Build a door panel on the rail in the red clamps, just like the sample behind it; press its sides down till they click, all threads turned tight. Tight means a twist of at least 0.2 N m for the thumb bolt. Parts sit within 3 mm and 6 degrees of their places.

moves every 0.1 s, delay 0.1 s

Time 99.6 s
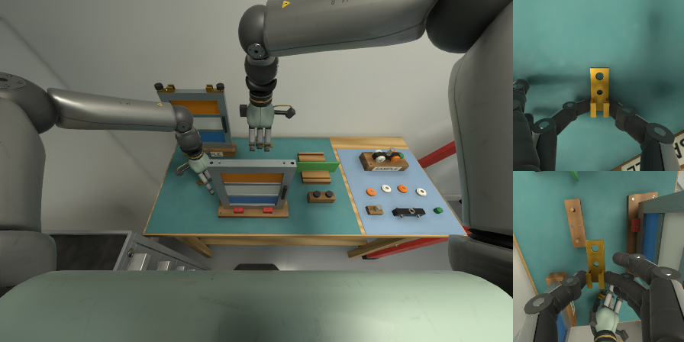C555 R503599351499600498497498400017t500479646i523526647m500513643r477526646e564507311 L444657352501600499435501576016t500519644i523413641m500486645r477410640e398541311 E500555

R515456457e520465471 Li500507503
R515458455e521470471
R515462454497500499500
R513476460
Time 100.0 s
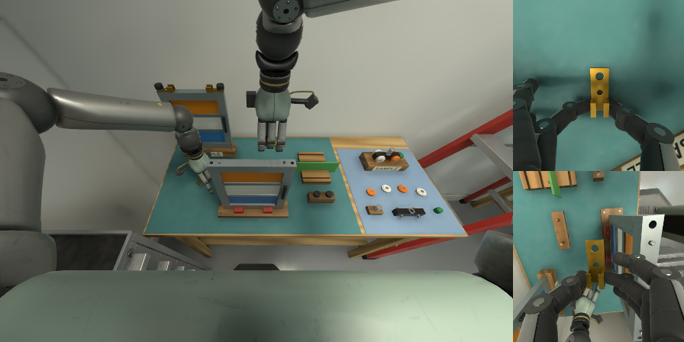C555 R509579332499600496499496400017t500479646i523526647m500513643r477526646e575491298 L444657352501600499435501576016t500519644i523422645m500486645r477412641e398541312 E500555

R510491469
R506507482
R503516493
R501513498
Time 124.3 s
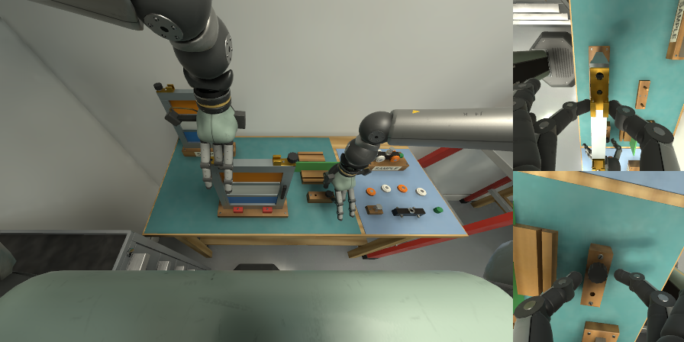C555 R570645327500600501525501403040t500470645i523602629m500527646r477602629e623537291 L480581316497600499509501600016t500519644i523423645m500485645r477413641e413486290 E500555

hold
L497501499
L498501499
L499502499
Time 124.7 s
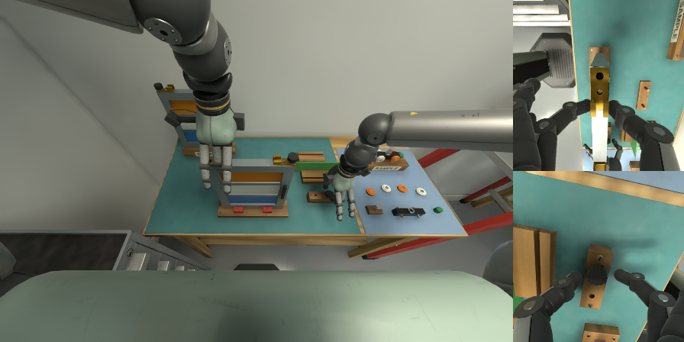C555 R570646327500600501525501403040t500470645i523602629m500527646r477602629e623538291 L479582316497600499510501600016t500519644i523423645m500485645r477413641e413486290 E500555

L499501499
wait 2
Rt500502500m500499500
Rt500505500m500495500
Rt500508500m500492500
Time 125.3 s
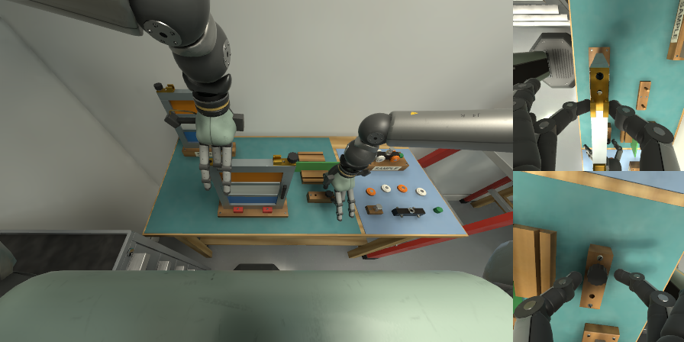C555 R570646327500600501525501403040t500470645i523602629m500527646r477602629e623538291 L479582316497600499510501600016t500519644i523423645m500485645r477413641e413486290 E500555

Rt500510500m500490500
Rt500504499i500499501m500494499r500499501
Rt500501500i500501500m500500501r500501500
Rt500502500m500498500
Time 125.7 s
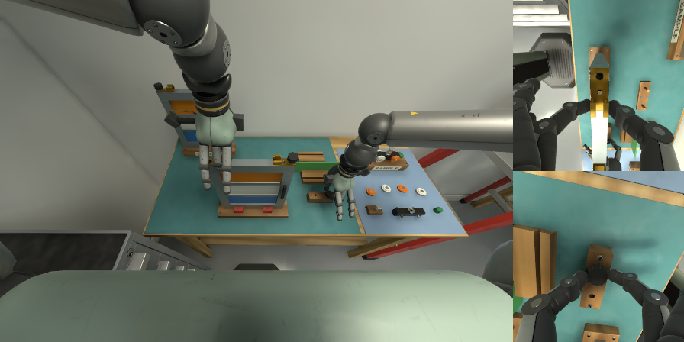C555 R570646327500600501525501403023t500478645i523602629m500519646r477602629e623538291 L479582316497600499510501600016t500519644i523423645m500485645r477413641e413486290 E500555

Rt500508498i500497503m500489496r500497503
Rt500514496i500494505m500480492r500494505
Rt500516494i500494505m500477490r500494505
Ri500494505r500494505
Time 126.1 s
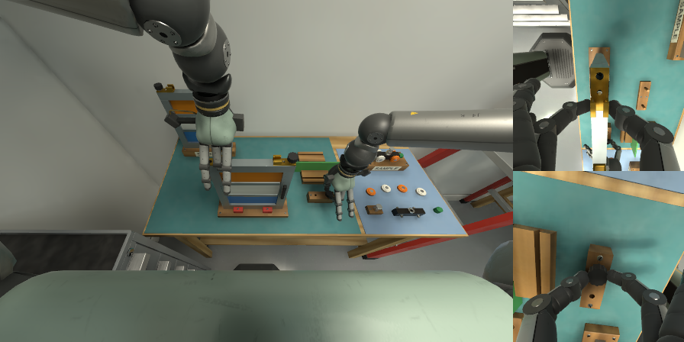C555 R570646327500600501525501403020t500479645i523602630m500517646r477602630e623538291 L479582316497600499510501600016t500519644i523423645m500485645r477413641e413486290 E500555

Rt500515494i500494505m500477490r500494505
Ri500494505r500494505
Ri500493505r500493505
hold
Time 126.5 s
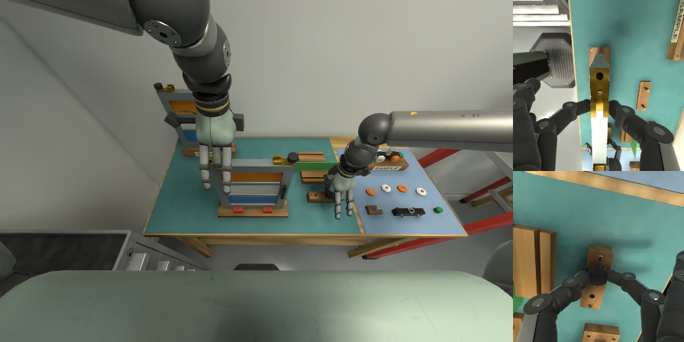C555 R570646327500600501525501403019t500480644i523594637m500517646r477594637e623538291 L479582316497600499510501600016t500519644i523423645m500485645r477413641e413486290 E500555

R499497499 Lt500487495m500521490
R499486499 L499499499t500496498m500508497
R499473499t500515494i500498501r500498501 Lt500501500m500500501
R499461499500495500500 Lm500499500
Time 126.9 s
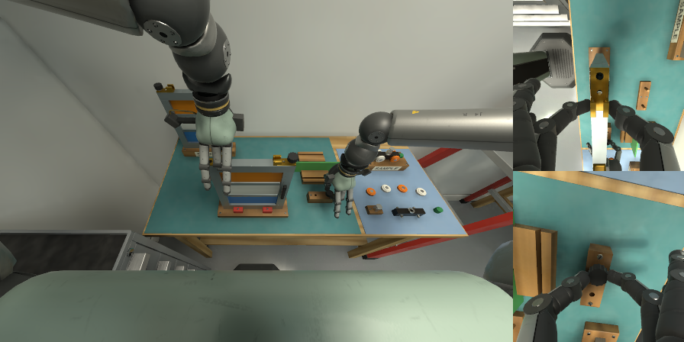C555 R570643327500600501525501403019t500480644i523589640m500517646r477589640e623537290 L479582316497600499510501600017t500519644i523423645m500485645r477413641e413486290 E500555

R498452499500489500500i500498501r500498501 L499498499
R495444498500483500500i500497502r500497502e499472491 Lt500501500m500500499
R492440498499477499500e492460493 Lt500503500i500498499m500497500r500499499
R487439498499473499500e486454494 Lt500507500i500491495m500492500r500494496
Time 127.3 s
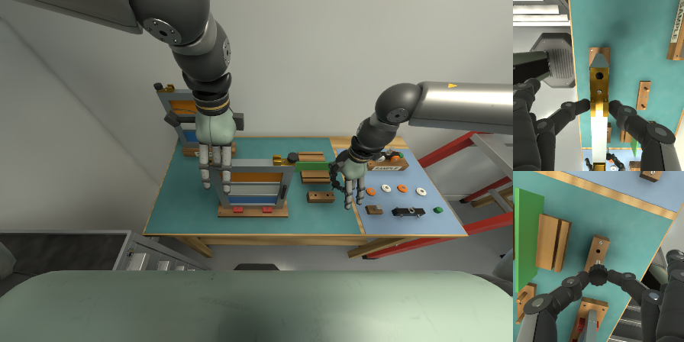C555 R569624327499600501539501408019t500480644i523586641m500517646r477586641e625528285 L479582317497600499510501600021t500521644i523423645m500483645r477413641e413486290 E500555

R482439497499470499500e482452493 L498497498t500507501i500486493m500492501r500491494
R477442496499468499500i500501499r500501499e478453493 L498486498500499500500t500504501i500482490r500491493
R473443496500465499500e474454492 L497476499500497500500
R469446496500463500500e472459493 L486474502500488499500i500490492r500496496
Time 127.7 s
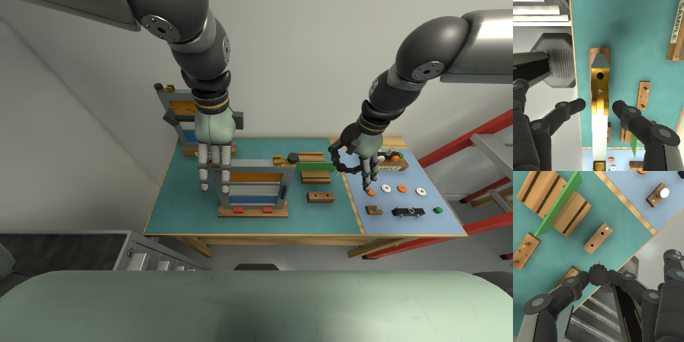C555 R562598326500600501575500434019t500480644i523584643m500517646r477584643e618508282 L479580316497600499509501600034t500527645i523409638m500476646r477406636e413485289 E500555

R464448495499462500500i500498501m500478491r500498501 L473478505500479499500i500494495
R458452495499461499500e463462495 L461489509500469500500r500495496
R454456496499460499500e458461492 L455500512500462500500
R452461496499460500500i500498501r500498501e458469494 L455507511500459500500i500497497
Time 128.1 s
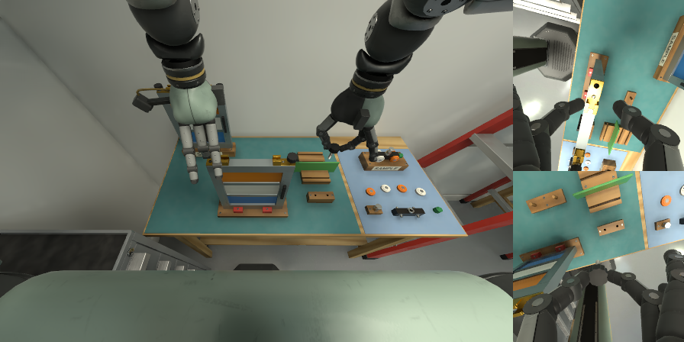C555 R549578325501600501598500478019t500481644i523584642m500517646r477584642e604490279 L471571319498600499486501599035t500528645i523401632m500475646r477406636e404485284 E500555

R449465495500460500500e458476497 L458509509500458500500r500496497e474513492
R447469494500461500500e457481502 L462510508501458500500r500496497e479506487
R445473493500461500500i500498501r500498501e456485504 L464510508501459500500i500497497r500496497e481507489
R443479493500462500500e453487503 L464511508501458500500r500496496e480513494
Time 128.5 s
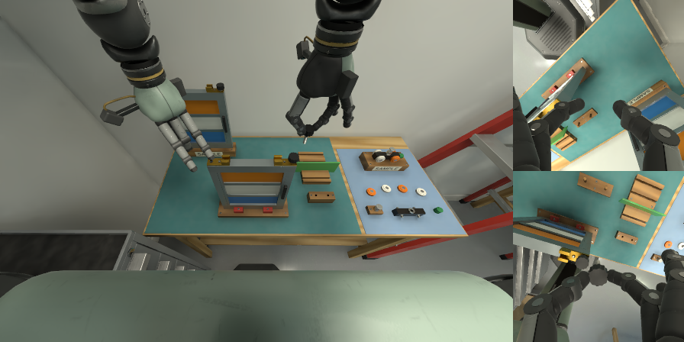C555 R525559323502600502590498544019t500481644i523582643m500517646r477582643e586478277 L451575324500600498425501566035t500528645i523400631m500475646r477402633e392490279 E500555

R441485493500463500500e451489501 L463512509500458501500r500496496e480517497
R440491494500465500500e450493501 L462513509500459501500r500497497e481517497
R439496494500467501500e449497501 L462515509501459500500e480518495
R441506493500470501500e450501501 L460516510501460501500i500497497e480519494
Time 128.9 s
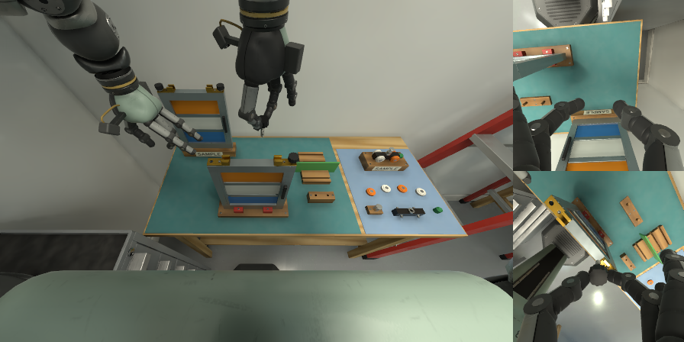C555 R499552321501600503552497586019t500481644i523581644m500517646r477581644e564473277 L434581329501600498400501509035t500528645i523399631m500475646r477398630e383497276 E500555

R445515493500473501500e453505503 L459516509500464501500e483519496
R455527495500477501500 L466514508500472501500e487515497
R468536497500482501500 L477510506501483501500
R486534498500489501500 L490504503501493501500
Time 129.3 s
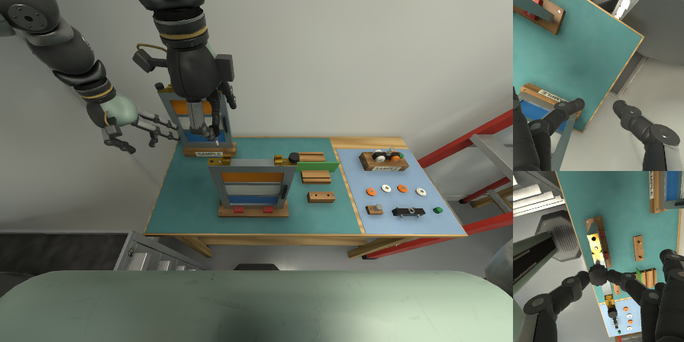C555 R477556319501600503516497599019t500481644i523581644m500517646r477581644e545475279 L419587333501600499408501461035t500528645i523399631m500475646r477398629e376505274 E500555

R498526498
R503513498500499501500
hold
R501499499 L500499498500500500500
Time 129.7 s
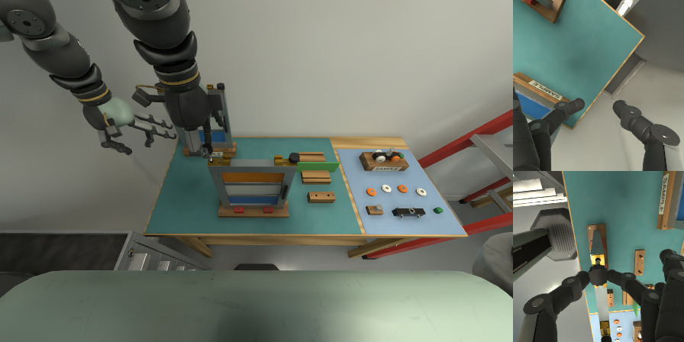C555 R470570318500600503502497600019t500481644i523581644m500517646r477581644e541478283 L415589334500600500413500451035t500528645i523399631m500475646r477398629e374506273 E500555

hold
hold
hold
R503500499 L503498499
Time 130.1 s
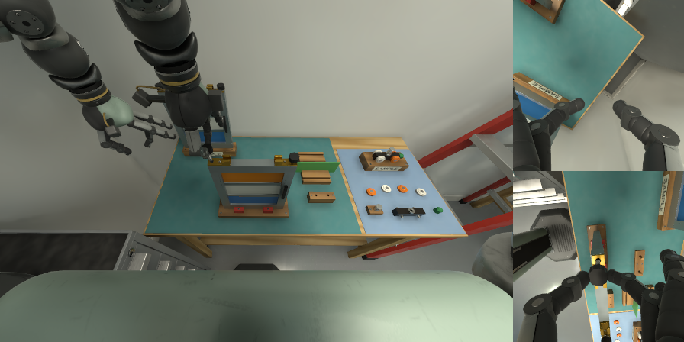C555 R470570318500600503502497600019t500481644i523581644m500517646r477581644e541479284 L414589334501600500413500451035t500528645i523399631m500475646r477398629e374506273 E500555

R504500499 L505498499
L504498499
hold
hold
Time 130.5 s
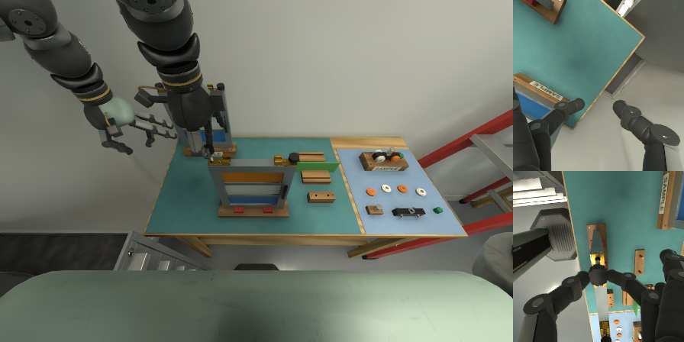C555 R471570319500600503502497600019t500481644i523581644m500517646r477581644e542479284 L415589334500600500413500451035t500528645i523399631m500475646r477398629e375506273 E500555

R500498499500500501500
R499497499
R500499499
R501502499
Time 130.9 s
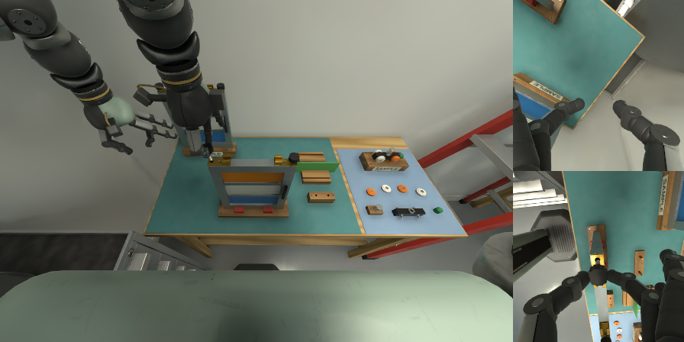C555 R470570319499600503502497600019t500481644i523581644m500517646r477581644e542479284 L415589334500600500413500451035t500528645i523399631m500475646r477398629e375506273 E500555

R501504499
R501505499
R501506498
R501506498
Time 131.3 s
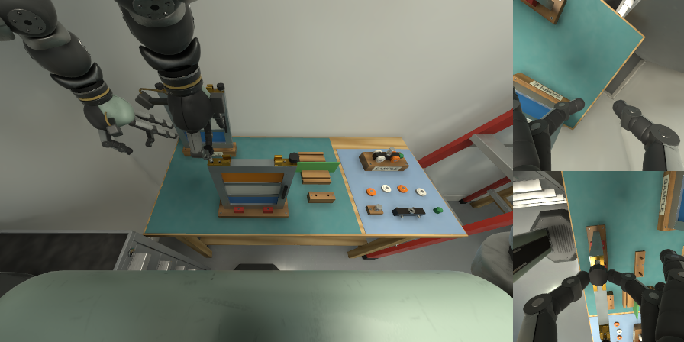C555 R470572319499600503502497600019t500481644i523581644m500517646r477581644e542479285 L415589334501600500413500451035t500528645i523399631m500475646r477398629e375506273 E500555

hold
R502500499
hold
hold
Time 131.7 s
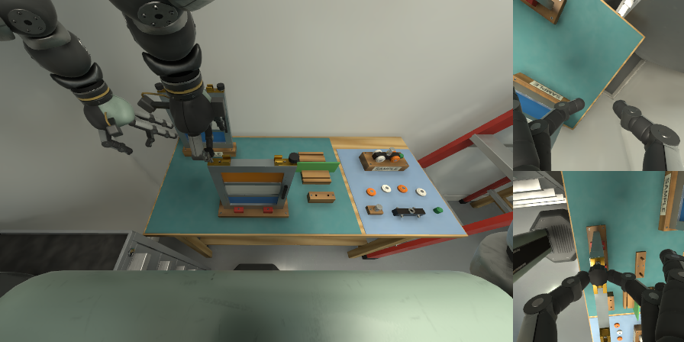C555 R470573319499600503502497600019t500481644i523581644m500517646r477581644e542480285 L415589334500600500413500451035t500528645i523399631m500475646r477398629e375506273 E500555

hold
hold
hold
R500499498
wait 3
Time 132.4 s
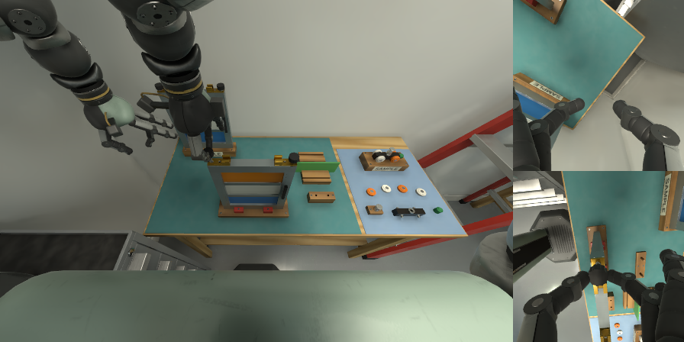C555 R470573318499600503502497600019t500481644i523581644m500517646r477581644e541480285 L415589334500600500413500451035t500528645i523399631m500475646r477398629e375506273 E500555

R501504499i500499500m500479491r500499500
R501508499t500514495m500480492
R502510499t500513495i500499500r500499500
R502508499500504501500i500498501m500481492r500498501
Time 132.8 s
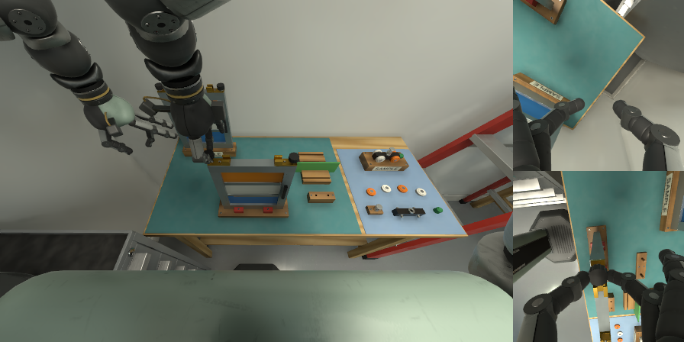C555 R470576319499600503502497600019t500481644i523580644m500517646r477580644e541481286 L415589334500600500413500451035t500528645i523399631m500475646r477398629e375506273 E500555

R501504499500524501500
R501500499500545501500m500481493
R500499498500555500500
R500499498500557500500
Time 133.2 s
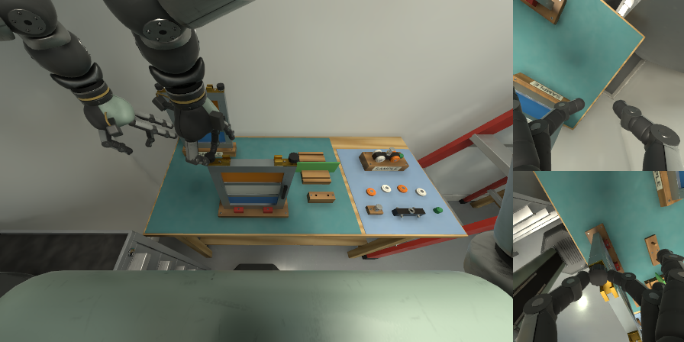C555 R470578319499600503546498589019t500481644i523578645m500517646r477578645e542483290 L415589334500600500413500451035t500528645i523399631m500475646r477398629e375506273 E500555

R500499499500558500500
R500499499500558501500
R500499499500557501500t500512496
R501499499500558501500e498506506
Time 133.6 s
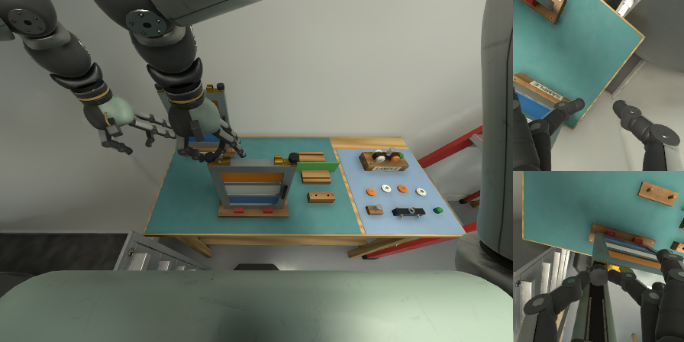C555 R470578318500600502598499522019t500481644i523578645m500518646r477578645e542489296 L415589334500600500413500451035t500528645i523399631m500475646r477398629e375506273 E500555

R500499499500557500500e497502502
R500499499500558500500e497501500
R500499499500558501500e499502501
R501499499500557501500e500503502
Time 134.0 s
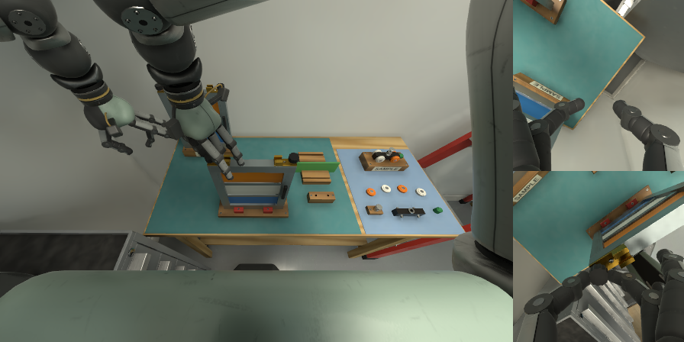C555 R470578319501600501586500449019t500481644i523578645m500518647r477578645e542491298 L415589334500600500413500451035t500528645i523399631m500475646r477398629e375506273 E500555

R501499499500557500500e500501501
R501499499500557500500e500502502
R500499499500558501500e501501502
R501499499500558501500
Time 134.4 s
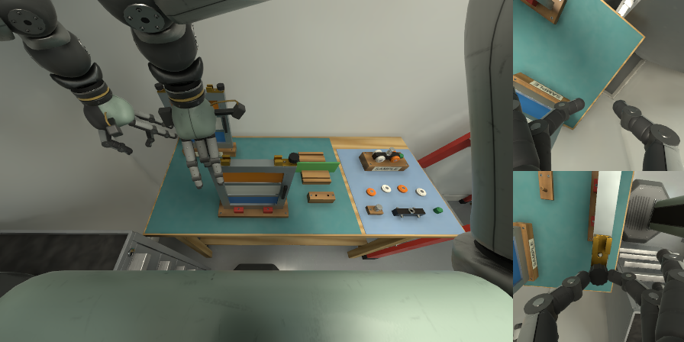C555 R470578319500600500506500400019t500481644i523578645m500518647r477578645e542491299 L415589334501600500413500451035t500528645i523399631m500475646r477398629e375506273 E500555

R501499498500557500500e501503502
R500499499500558500500e500501500
R501499498500558500500e501500500
R501499498500558501500e501500501
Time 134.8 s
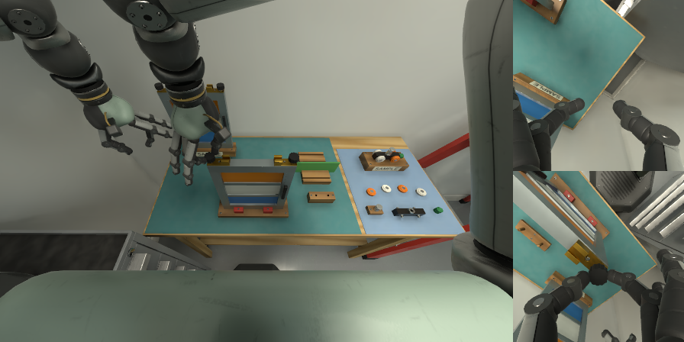C555 R470578319499600500436499423019t500481645i523578645m500517646r477578645e543492299 L415589334500600499413500451035t500528645i523399631m500475646r477398629e375506273 E500555

R501499499500558501500e501501502
R501499499500559501500e500500500
R501499499500558500500e499501501
R501499498500557500500e498500500
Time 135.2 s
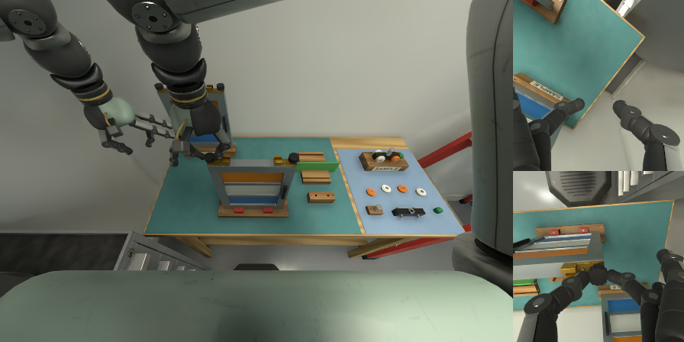C555 R470578319497600501401497511019t500480645i523578645m500517646r477578645e544492300 L415589334500600499413500451035t500528645i523399631m500475646r477398629e374506273 E500555

R501499498500558501500
R501499498500554501500e499505504
R501499499500534500500
R500499498500512500500
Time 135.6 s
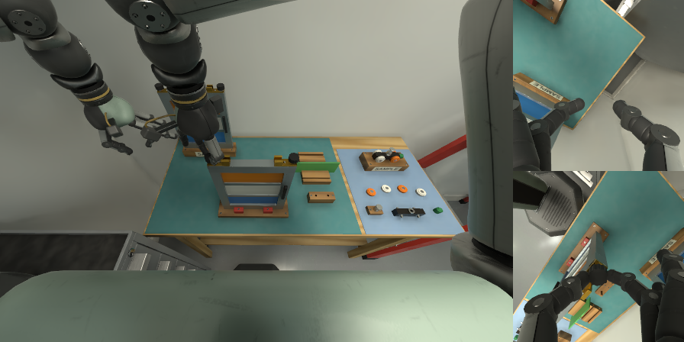C555 R470578319498600502434497575019t500480645i523578645m500517647r477578645e545494301 L415589334500600499413500451035t500528645i523399631m500475646r477398629e374506273 E500555

hold
hold
R501498499t500509497m500486495 Lt500498500i500498498m500501501
Rt500503499m500495499 Lt500497499m500503499
R500497499t500499500m500501500 Lt500490497i500500499m500513496r500503503
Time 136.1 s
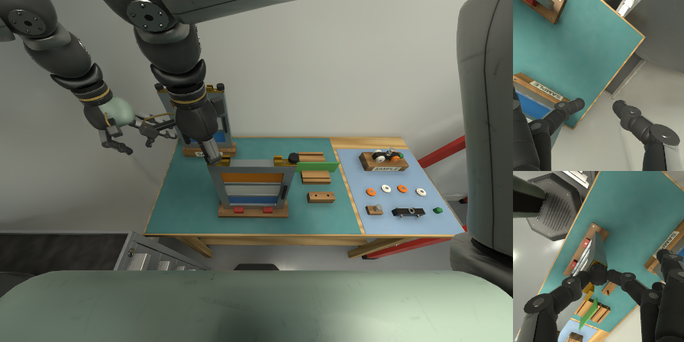C555 R470578319498600502442497581019t500480645i523578645m500517647r477578645e544494301 L415589334500600499413500451035t500527645i523400631m500475646r477398629e374506273 E500555

Lt500499500i500497498m500501500r500499500
R501498498 Lt500493498i500498498m500510497r500502502
Rt500500499m500501500 Lt500503501i500496496m500495502r500499499
Rt500498500m500503500
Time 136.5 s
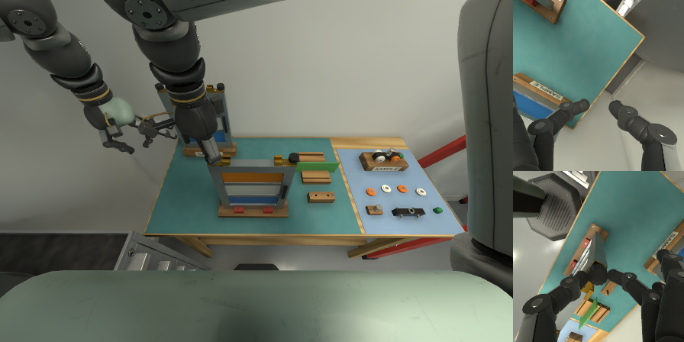C555 R470577319498600502442497581023t500478645i523578645m500519647r477578645e544494301 L415589334501600500413500451021t500521644i523399631m500483644r477399631e375506273 E500555

R502497499t500496500m500504500
R502487499500499500500m500503500e499492492 Lt500502501
R503477499500494500500t500498500i500510495r500510495e500481482
R510477498500479500500i500514492r500514492e506477479
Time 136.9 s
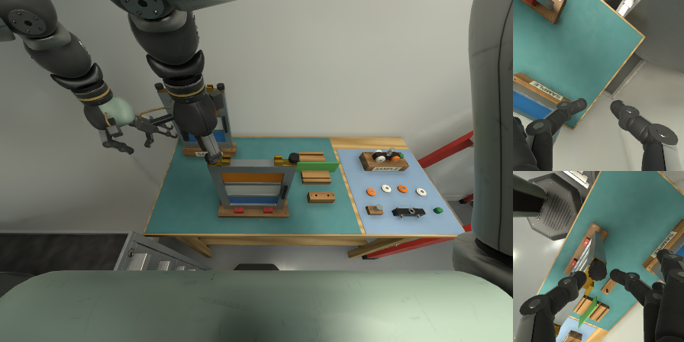C555 R470575319498600502441497581029t500476645i523578645m500522647r477578645e545492299 L415589334500600499413500451029t500524645i523397629m500478646r477399631e375506273 E500555

R517482498500464500500i500518489r500518489e513480482
R522488498500454500500i500515489r500515489e516486487
R524491500500448500500i500511492r500511492e517489490
R523494500500446499500i500506495r500506495e515489489
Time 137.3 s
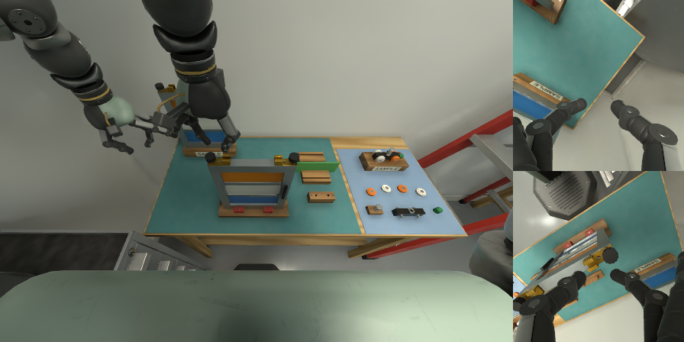C555 R477567318497600501407497536030t500475645i523597634m500523647r477597634e550483292 L415589334501600500413500451030t500525645i523397629m500477646r477399631e375506274 E500555

R521495499500445499500i500504497r500504497e512488486
R519496498500445499500e510488484
R519496498500445499500e509488483
R519497498500445499500e507489483
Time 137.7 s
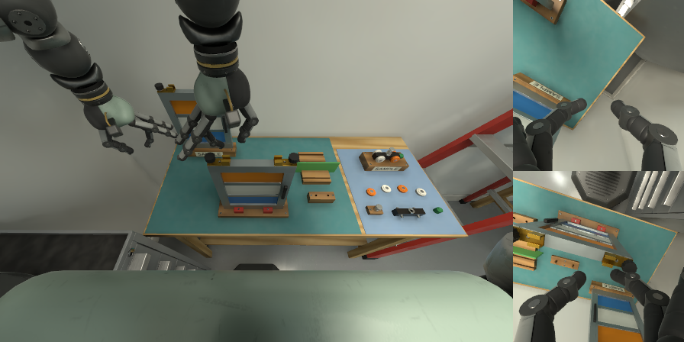C555 R486565318498600500410499455030t500475645i523602630m500523647r477602630e557478285 L415589334501600499413500451030t500525645i523397629m500477646r477399631e375506273 E500555

R519497499499445500500e506489483
R518498499499444500500i500501499r500501499e505490482
R517498499500445500500e507494488 L503498498
R518498498500445500500e510498496 L513492495500497500500
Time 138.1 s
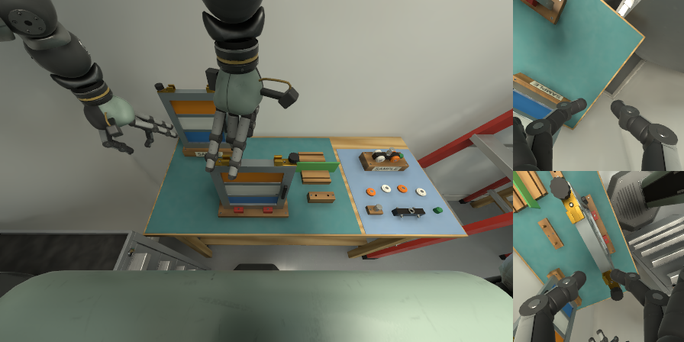C555 R493564318500600499473499404030t500475645i523602630m500523647r477602630e560473277 L415589334501600499413500451030t500525645i523397629m500477646r477399631e375506273 E500555

R518498499500446500500e513501501 L526485491500493500500
R518500499500445500500e513502502 L541478487500487500500
R518500499500445500500e512502501 L551474484500481500500e524473504
R518500498500445500500i500502498e513502500 L556473482500477500500e529469504
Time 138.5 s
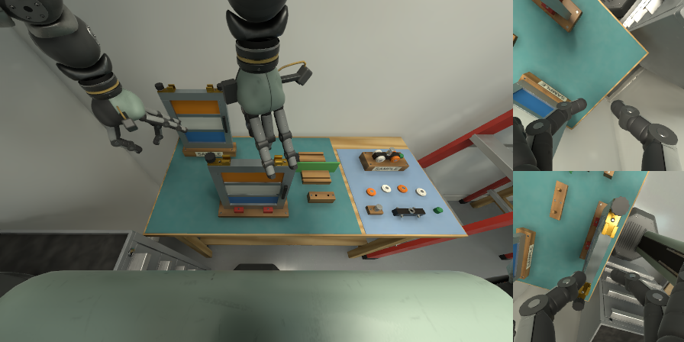C555 R501564318500600500552500415030t500475645i523601630m500523647r477601630e566473276 L428582330501600500421500439030t500525645i523397629m500477646r477399631e378502274 E500555

R518500498500445500500e515503502 L557474480500475500500e529475507
R518500498500445500500e516505504 L558477481500475500500e529481512
R517502499500445500500e515504501 L558482482500476500500e531484514
R518503499500445500500e516505501 L554492483499479499500e530489516
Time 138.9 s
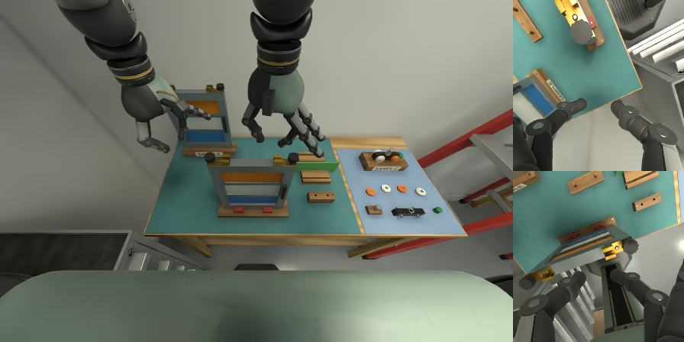C555 R508564318500600501598500480030t500475645i523601631m500523647r477601630e573474277 L452572323499600500448500415030t500525645i523397629m500477646r477399631e391490277 E500555

R519504499500444500500e516504501 L548501484499483499500
R519505499500445500500e516505502 L531512489500489499500
R519508499500445500500e518508505 L514518494500494499500
R518513499500444499500e517509506 L503513498
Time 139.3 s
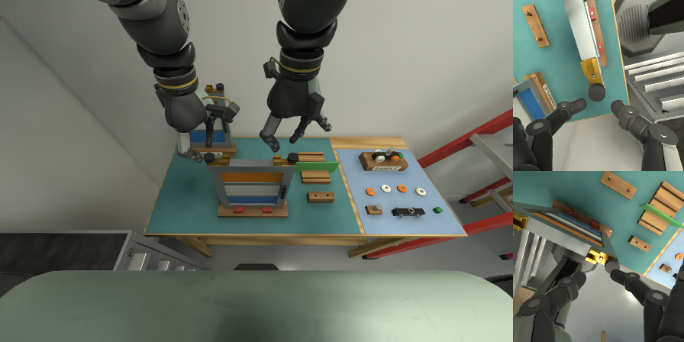C555 R516567318499600501580500559030t500475645i523601631m500523647r477601630e580476277 L469574317499600500467500406030t500525645i523397629m500477646r477399631e401487284 E500555

R517516499500445499500e512506502
R512518498499458500500e506504502
R506518498500473500500
R502512498500486500500
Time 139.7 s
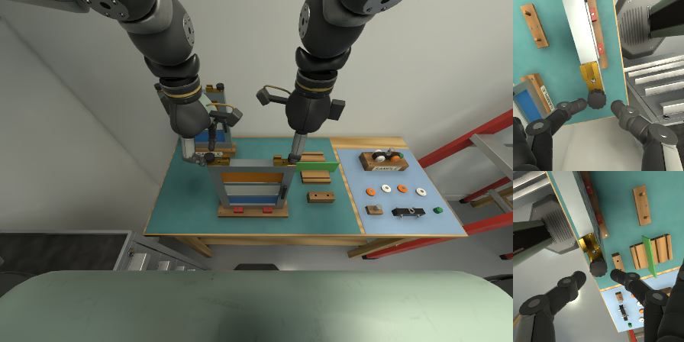C555 R522574318499600501523500597030t500475645i523601631m500523647r477601630e586478278 L469576317500600499468499405030t500525645i523397629m500477646r477399631e402488285 E500555

hold
hold
hold
hold
hold
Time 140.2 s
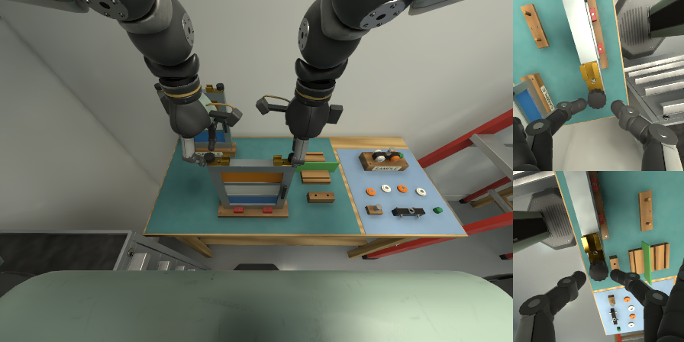C555 R522576318499600501516499599030t500475645i523601631m500523647r477601630e586479279 L469576317500600499468500405030t500525645i523397629m500477646r477399631e402488285 E500555

R500499499
R499499499 L499500499
hold
hold
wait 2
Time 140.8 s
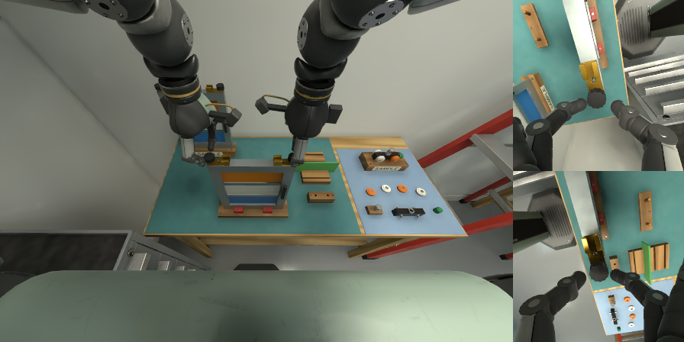C555 R522576318499600501516499599030t500475645i523601631m500523647r477601630e586479279 L469577317500600500468500405030t500525645i523397629m500477646r477399631e401488285 E500555

R500503499t500504500i500502498m500495500 L502504500t500496500m500503500
R499506500500504500500t500505500m500494500 L503508500501504500500t500495500m500504500
R500505500500524500500t500505500 L502506500501523500500t500495500m500504500
R500501500501546500500t500501500i500502498m500497499 L501501500500543500500t500499500m500501500
R500500499501556500500t500504498i500500499m500491496r500499500e504507507 L501499499500553501500t500495498i500502502m500508498r500499499e505494496
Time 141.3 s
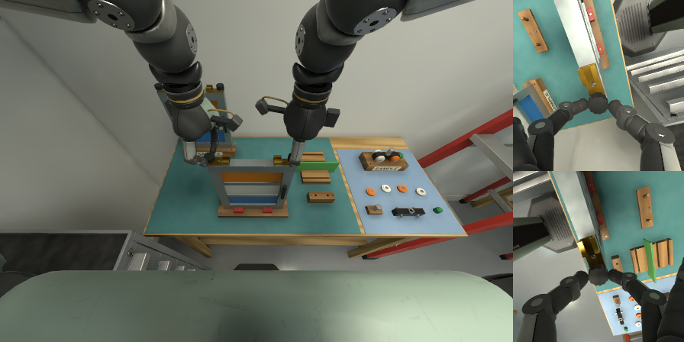C555 R522578318499600501531500595023t500478645i523601631m500519647r477601630e586480281 L470579317500600500455500411023t500521645i523397629m500480646r477399631e402489287 E500555

R500499498500559501500t500509497i500497502m500485494r500496503 L501499498500555501500t500490496i500505504m500514495r500502502
R500499498500560501500t500511496i500495504m500483493r500494505 L500499498500556500500t500488495i500506505m500517493r500506505e504493495
R500499499500559500500t500512496i500495504m500482493r500494504 L500499499500556500500t500489496i500506505r500508506
R500499498500559500500i500496503r500496503e501505507 L500499498500556500500i500506505m500516494r500507506
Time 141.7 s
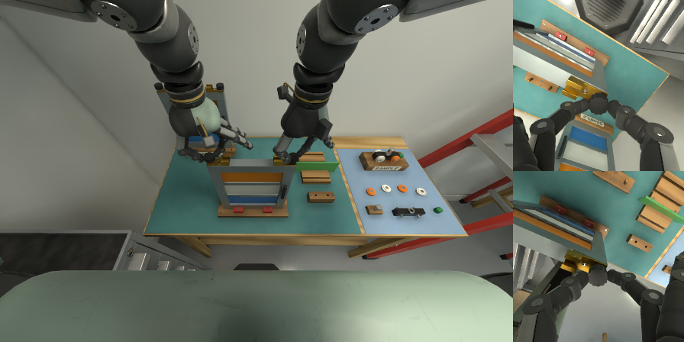C555 R522578318499600501592501539020t500479645i523595636m500517646r477595636e588484284 L470579317500600500404500471020t500520644i523401632m500482646r477402633e403487284 E500555

R500499499501560500500i500497502r500497502 L500499498500556500500i500507505r500506504
R500499499501560500500 L500499498500555500500i500507505r500505503e504494494
R500499499500559500500i500499501 L499499499500555500500i500507504r500503502
R500499499500559501500e502507506 L499499499501555501500i500507504
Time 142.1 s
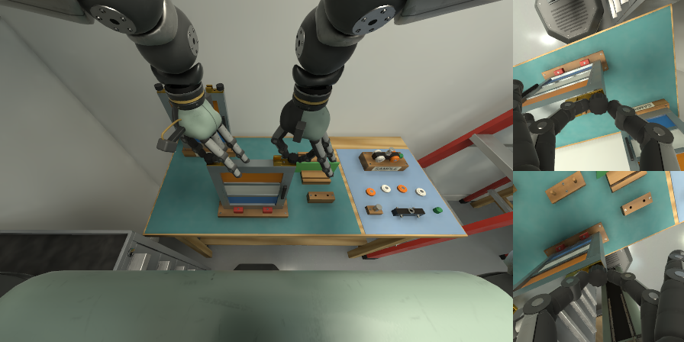C555 R522579318499600501593501463020t500480645i523589640m500517646r477589640e589486287 L470579317500600500409500542019t500519644i523408637m500482646r477410640e404485283 E500555

R500499499500558500500 L500499499501555501500i500507504
R500499499500558500500r500502499 L499499498500555500500i500507504m500517494e500502503
R500499500500559500500 L499499499500555500500i500507504
R500499500501559500500e501506505 L499499499500555500500
